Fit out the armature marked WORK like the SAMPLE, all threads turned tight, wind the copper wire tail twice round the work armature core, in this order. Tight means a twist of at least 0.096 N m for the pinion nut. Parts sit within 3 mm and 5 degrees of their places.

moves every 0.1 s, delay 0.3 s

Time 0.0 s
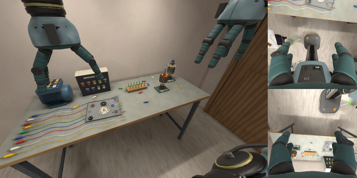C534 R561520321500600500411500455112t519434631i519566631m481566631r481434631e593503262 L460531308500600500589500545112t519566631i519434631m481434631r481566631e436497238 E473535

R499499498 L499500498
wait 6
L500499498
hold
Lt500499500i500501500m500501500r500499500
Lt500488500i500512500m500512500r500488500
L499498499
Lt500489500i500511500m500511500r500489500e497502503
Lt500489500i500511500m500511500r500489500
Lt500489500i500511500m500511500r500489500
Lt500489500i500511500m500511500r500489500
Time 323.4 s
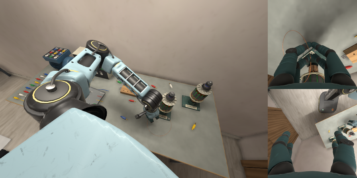C554 R609512208500600500426500567112t519434631i519566631m481566631r481434631e565495158 L525643305512599506454500589000t519504632i519492633m481493633r481506633e459563342 E542554

Lt500470479i500542466m500540466r500459466
Lt500464470i500548451m500546451r500453451
Lm500546452
L499498500500501500500
L497495501500504500500
L495491502500507501500
L492485504500511501500e490487502
L490481507500516501500e485483502
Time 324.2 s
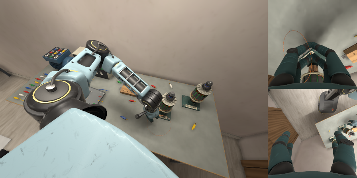C554 R609513208500600500426500567112t519434631i519566631m481566631r481434631e565495158 L525642305512599506455500589000t519502631i519493632m481496631r481505632e458563342 E542554

L489481511499523502500e483481501
L489485515499529503500
L491491521500535504500
L493496525500540505500
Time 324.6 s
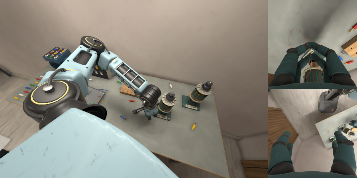C554 R609513208500600500426500567112t519434631i519566631m481566631r481434631e565495158 L522637307512599504469500595000t519502631i519493632m481496631r481505632e455559343 E542554

L496499527501543505500
L498499528501544505500
L501499528502545504500
L503499528502545503500e507493501
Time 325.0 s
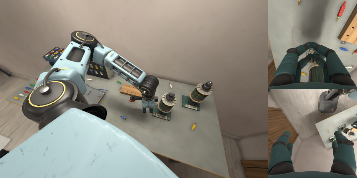C554 R609513208500600500426500567112t519434631i519566631m481566631r481434631e565495157 L520635315507600499519500598000t519502631i519493632m481496631r481505632e449554342 E542554

L506500527503545502500e509491502
L508500527503544502500e512495501
L511499526502544501500e513498501
L513499525501545501500e514499501
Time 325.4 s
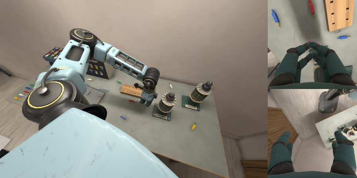C554 R609513208500600500426500567112t519434631i519566631m481566631r481434631e565495157 L521634325502600498567500574000t519502631i519493632m481496631r481505632e450551343 E542554

L515499523501545500500e514498501
L518500522501545499500e517498501
L521500521500544499500
L525499520500544499500
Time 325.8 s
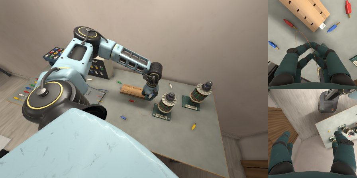C554 R609513208500600500426500567112t519434631i519566631m481566631r481434631e565495157 L524635334499600499594501534000t519502631i519493632m481496631r481505632e454551343 E542554

L530499519500544499500
L534499516501545499500
L538499512501545499500
L540499507501545499500
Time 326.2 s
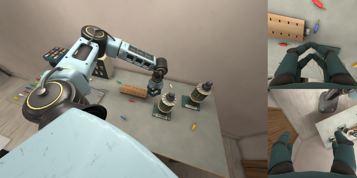C554 R609513208500600500426500567112t519434631i519566631m481566631r481434631e565495157 L534634342500600499597500474000t519502631i519493632m481496631r481505632e463551343 E542554

L542500501501544499500
L542499496501544498500
L540499490502544496500
L539499485502545494500
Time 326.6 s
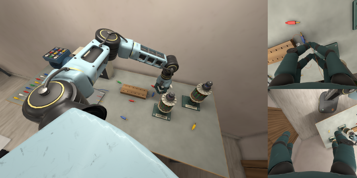C554 R609513208500600500426500567112t519434631i519566631m481566631r481434631e565495157 L548634346500600500569500427000t519502631i519493632m481496631r481505632e476553341 E542554

L536500481503544491500
L533500476502544491500
L529500470501544492500
L524499466500544496500e521502489
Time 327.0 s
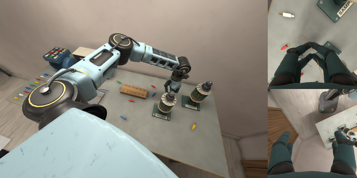C554 R609513208500600500426500567112t519434631i519566631m481566631r481434631e565495157 L561634342504600500527499404000t519502631i519493632m481496631r481505632e485555338 E542554

L518499462501544502500
L513499459502544505500
L509499458504544507500
L505499458504544506500
